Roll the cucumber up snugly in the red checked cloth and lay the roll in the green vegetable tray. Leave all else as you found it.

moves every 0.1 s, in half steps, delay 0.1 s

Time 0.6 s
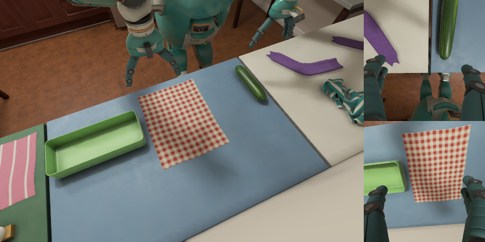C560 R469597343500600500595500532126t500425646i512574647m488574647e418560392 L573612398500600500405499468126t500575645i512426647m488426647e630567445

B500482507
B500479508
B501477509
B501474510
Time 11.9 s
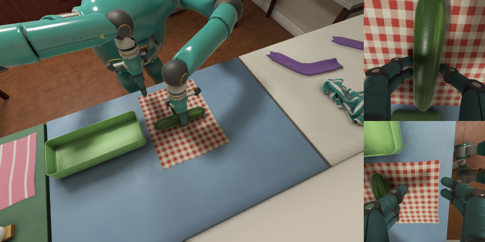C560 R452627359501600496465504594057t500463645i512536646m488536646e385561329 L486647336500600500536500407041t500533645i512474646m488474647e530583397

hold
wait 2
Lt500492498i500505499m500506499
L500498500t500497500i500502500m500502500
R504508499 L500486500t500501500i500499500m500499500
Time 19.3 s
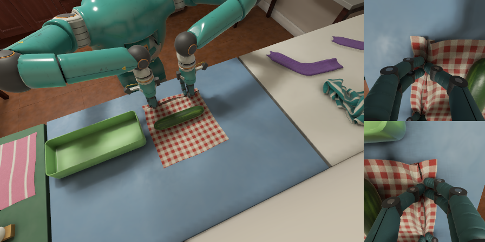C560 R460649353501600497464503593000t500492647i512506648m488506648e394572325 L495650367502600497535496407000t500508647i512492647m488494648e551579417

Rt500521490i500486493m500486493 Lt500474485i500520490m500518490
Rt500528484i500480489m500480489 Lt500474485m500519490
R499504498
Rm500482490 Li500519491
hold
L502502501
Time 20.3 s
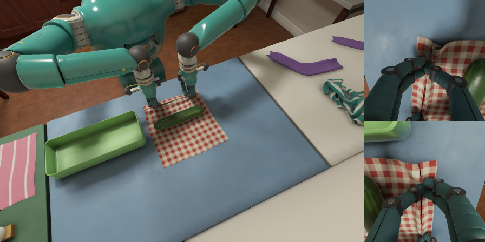C560 R461647351500600500462500593000t500494647i512505647m488504647e393572325 L496647364500600500538500407000t500506646i512494647m488495647e550579416

R516470465 L516474463
R517470461 L517474461502500501500
R517472459 L517470459
R517472459 L517470459
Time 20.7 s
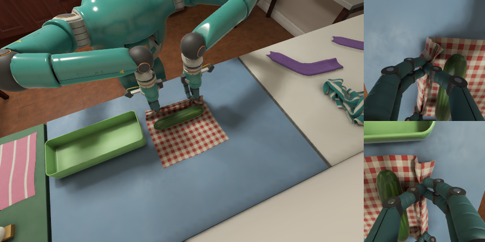C560 R464641343500600500462500593000t500494647i512505647m488504647e393571325 L500641356499600501538501408000t500506646i512494647m488495647e548578413

R517474459e503490503 L517474459
R517480459e505490503 L519480460
R517490459 L520490458
R517498459500498500500 L517498459
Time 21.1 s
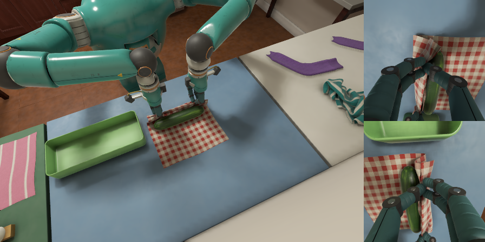C560 R468636334500600500462500593000t500494647i512505647m488504647e394570326 L504637347500600501538501407000t500506646i512494647m488495647e544577409

R514504464 L515502467
R509506473 L514504473
R507504481 L510506478
R506504487 L509506482
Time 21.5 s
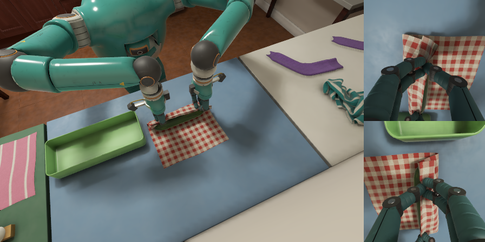C560 R470637328500600501462499592000t500494647i512505647m488503646e396572325 L506638340500600501538501407000t500506646i512494647m488495647e541579406

L505504489
R501502498
hold
hold
R502502492t500524485i500482490m500484491 L504500493t500477486i500517491m500516491
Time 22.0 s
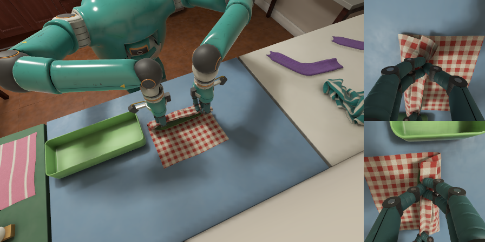C560 R471637327500600500462500592000t500494647i512505647m488503646e397572325 L507638339500600500538500407000t500506646i512494647m488495647e540579405

R506500485t500511492i500493495m500495496 L509498484t500489493i500506496m500506496
R507496481496500499500t500493497i500508498m500510499 L509496482498500499500t500507498i500492499m500491499
R507490483493500496500t500483500i500516500m500518501 L507490483492500498500t500516499i500485500m500484500
R505480489485500494500t500482501i500517501m500519502 L503480488485500494500t500518501i500484501m500483501
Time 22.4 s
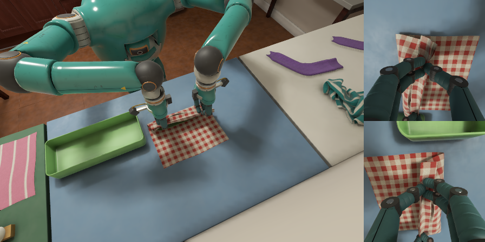C560 R472637324500600499462501592000t500492644i512508645m488507645e397572325 L508638336500600499538499407000t500509644i512491645m488491645e539579404

R502472499478500490500t500488501i500511501m500512501 L499472496476500489500t500512501i500490501m500489501
R502476509470502488500t500496500i500504500m500504500e483470510 L492476506471500486500t500504500m500496500
R500486516466502487500e483470510 L488484515467500485500
R498494522466500487500 L484494521466500487500
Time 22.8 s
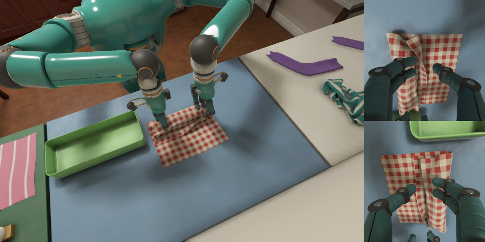C560 R473632324508598481463521591028t500477646i512522647m488522647e394567327 L508633335508598481537479409028t500523645i512478646m488478646e544574411

R496498524467500485500 L482498522466500487500e518476532
R495500526467500485500 L480498521467500485500e514480526
R495498526466500487500 L482496522467500485500e511490520
R498500524466500487500 L482498520467500485500e508490515
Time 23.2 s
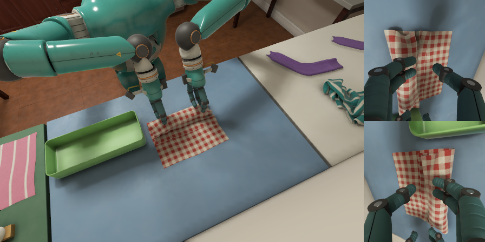C560 R472631328518588457467547582028t500477646i512522646m488522647e394564328 L504632340518589457533454418028t500523645i512478646m488478646e548571416

R500500525466500487500 L482500520466500487500
R496500524468500487500 L480500521466500487500
R496502524468500487500 L482500522467498485500
R498504524467500485500 L482500520467500485500
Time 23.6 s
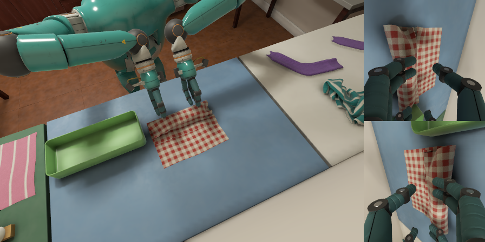C560 R472631333526573437472569567028t500477646i512522646m488522647e401563329 L500631344526573436527431433028t500523645i512478646m488478646e548570417

R498506522469500485500 L483504518469500485500
R500518515474500489500 L486516513474500489500
R500528506481502493500e554520506 L493528504481500493500
R507524489490502497500 L503524488491500495500
